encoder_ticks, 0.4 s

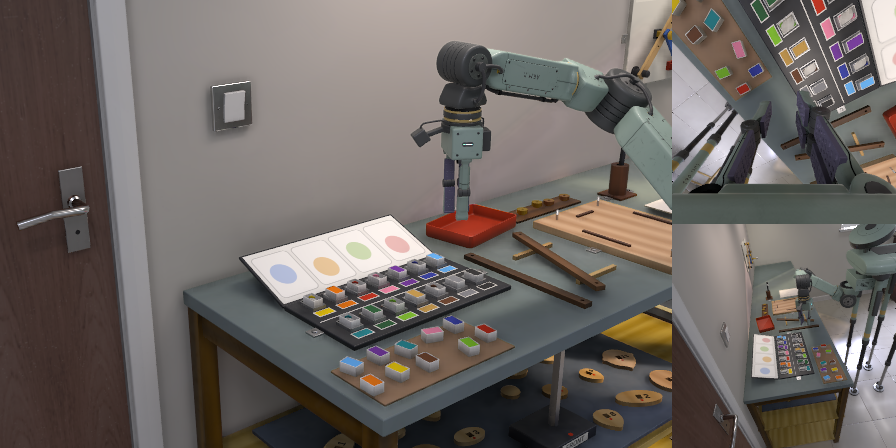R joints 18 118 -71 98 -59 103 26, 571 279 196, -1 -1 -100, 89 -46 0, 30. Torso joints 557. Base. Camera -503 1251 685, 78 -52 -34, -56 -83 -1
2253,3387,1246,3166,1381,3224,2347,30,557,0,0,2048

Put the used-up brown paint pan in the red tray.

2257,3376,1170,3124,1340,3179,2674,30,558,0,0,2048
